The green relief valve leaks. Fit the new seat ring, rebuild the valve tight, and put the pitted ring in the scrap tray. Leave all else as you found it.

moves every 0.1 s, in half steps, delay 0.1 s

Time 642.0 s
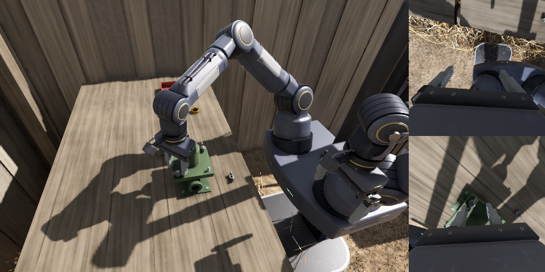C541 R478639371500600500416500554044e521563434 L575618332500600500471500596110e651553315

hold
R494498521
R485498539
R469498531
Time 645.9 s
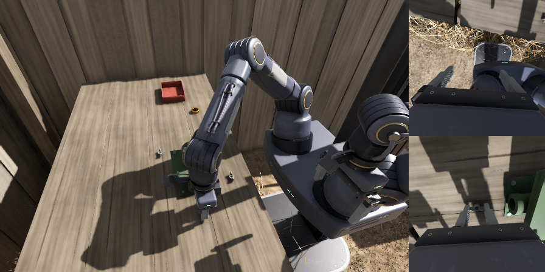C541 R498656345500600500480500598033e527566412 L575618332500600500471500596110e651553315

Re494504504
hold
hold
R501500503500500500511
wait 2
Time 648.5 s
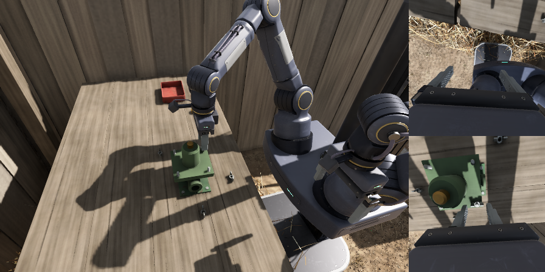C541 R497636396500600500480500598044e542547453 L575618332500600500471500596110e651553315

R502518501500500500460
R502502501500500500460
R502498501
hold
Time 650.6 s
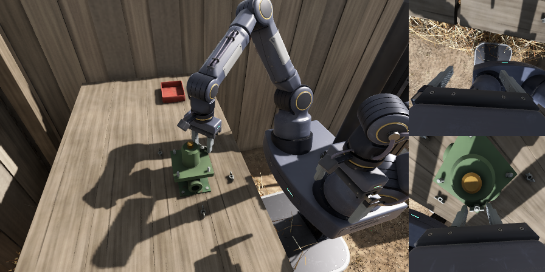C541 R497640396500600500416500554044e538550455 L575618332500600500471500596110e651553315

R512498513
R519498521
R521498512
R515498496
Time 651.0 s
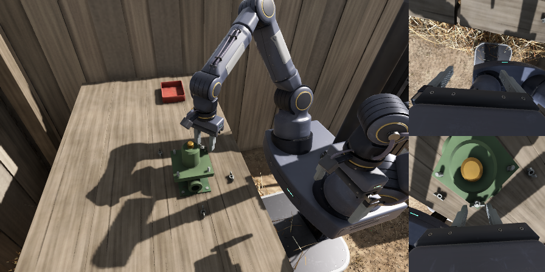C541 R500640398500600500416500554044e540549456 L575618332500600500471500596110e651553315

R496498471
R480500454
R490500448
R511500456
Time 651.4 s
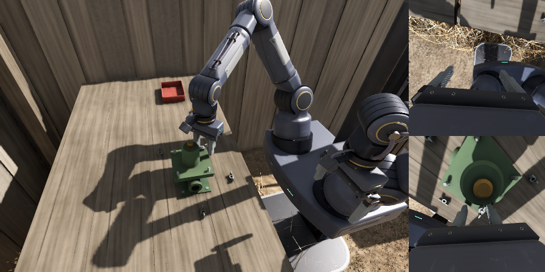C541 R498640391500600500416500554044e537550453 L575618332500600500471500596110e651553315

R530498475e499500493
R544498497
R545498522
R536498540
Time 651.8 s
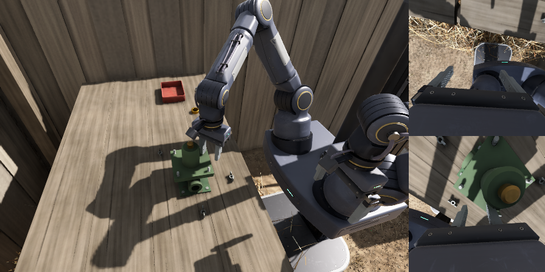C541 R505640388500600500416500554044e537550451 L575618332500600500471500596110e651553315

R515498550
R492498547
R470498530
R458498508
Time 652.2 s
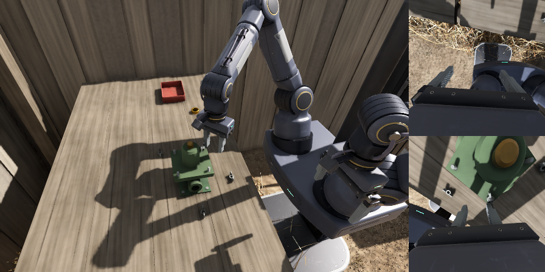C541 R506640396500600500416500554043e542547457 L575618332500600500471500596110e651553315

R457500483
R469500460
R487498449
R510498453
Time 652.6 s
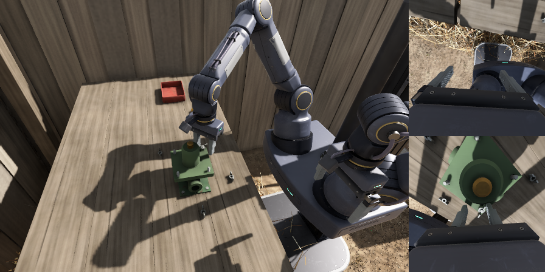C541 R498640392500600500416500554044e537550454 L575618332500600500471500596110e651553315

R530498475
R545498495
R546498520
R535498542
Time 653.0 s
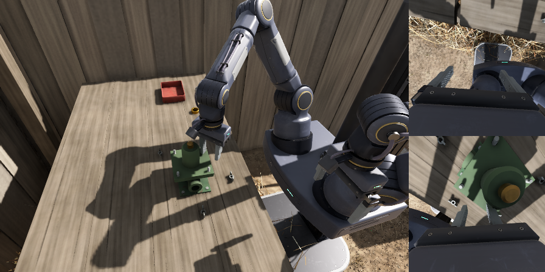C541 R505640388500600500416500554044e537549451 L575618332500600500471500596110e651553315

R515498550
R492498547
R471498528
R458498508
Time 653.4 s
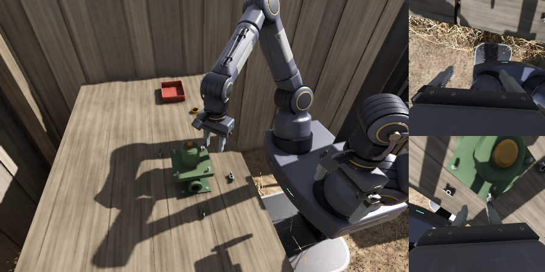C541 R506639397500600500416500554043e543547457 L575618332500600500471500596110e651553315

R457500483
R464500460
R486498451
R511498456
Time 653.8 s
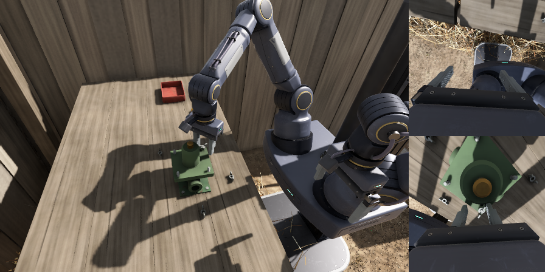C541 R498639392500600500416500554044e537550453 L575618332500600500471500596110e651553315

R533498474
R545498495
R546498520
R534498539
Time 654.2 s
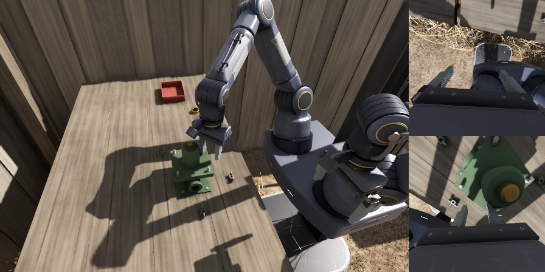C541 R505639388500600500416500554044e538549450 L575618332500600500471500596110e651553315

R515498550
R492498547
R470500530
R459500506
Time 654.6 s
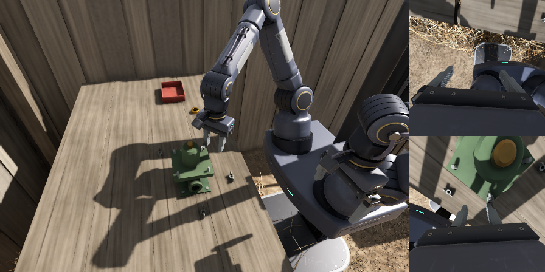C541 R505639397500600500416500554043e543547457 L575618332500600500471500596110e651553315

R458500481e465518485
R464498464
R478498471
hold
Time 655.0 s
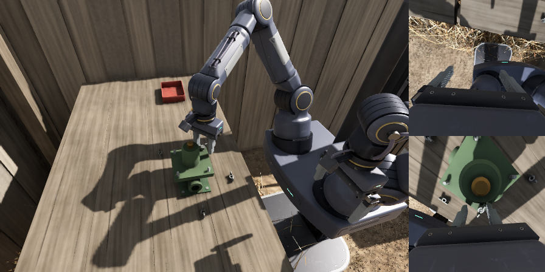C541 R498639392500600500416500554044e537550454 L575618332500600500471500596110e651553315

R503498499
hold
hold
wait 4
R512500481
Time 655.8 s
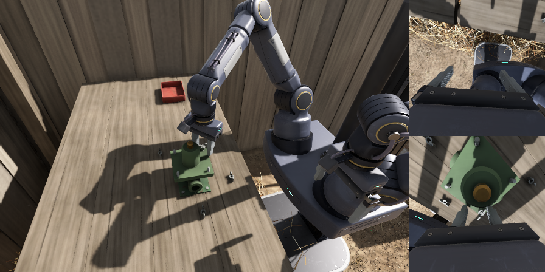C541 R498639392500600500416500554044e536550453 L575618332500600500471500596110e651553315

R520500465
R534498472
R546498494
R547498521
